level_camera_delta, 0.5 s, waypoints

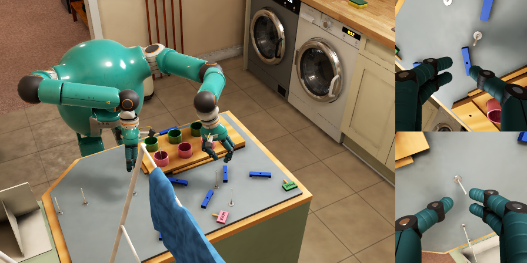R -243 986 1068, -3 97 -23, 21 -22 -95, 21, tips 0 -19 145, 12 18 147, -12 19 147. L 61 981 1097, 22 97 -1, -93 22 28, 21, tips 0 19 145, 12 -19 147, -12 -19 146. Base. Camera 1120, -1 62 78, 100 2 0

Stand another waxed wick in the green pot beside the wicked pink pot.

R487514482500500499501t500500500i500500500m500500500 L484512482500503499501t500501500i500501500m500501500 B500500500
